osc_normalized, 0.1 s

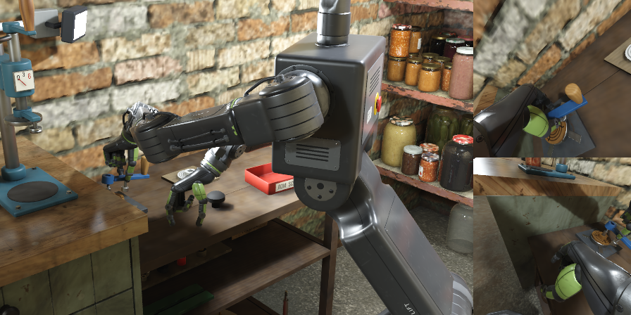R 358 1 65, -14 42 -90, 95 31 0, 32, tips 15 14 124, 15 80 125, 7 44 74, -10 40 66, -21 39 59. L 604 -124 97, 5 8 -100, -89 45 -1, 6, tips 15 -32 124, 16 -62 125, 7 -45 63, -10 -43 56, -22 -42 51. Base. Camera -222 1167 750, 33 -87 -37, -93 -36 1

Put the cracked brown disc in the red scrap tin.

[0.000, 0.000, 0.000, 0.000, 0.000, 0.000, 0.32, 0.000, 0.000, 0.000, 0.000, 0.000, 0.000, 0.000, 0.000, 0.000, 0.000, 0.000, 0.000, 0.000, 0.000, 0.000, -0.015, 0.008, 0.099, 0.000, 0.000, 0.000, 1.00, 0.000, 0.000, 0.000, 0.000, 0.000, 0.000, 0.000, 0.000, 0.000, 0.000, 0.000, 0.000, 0.000, 0.000, 0.000, 0.000, 0.000, 0.000]
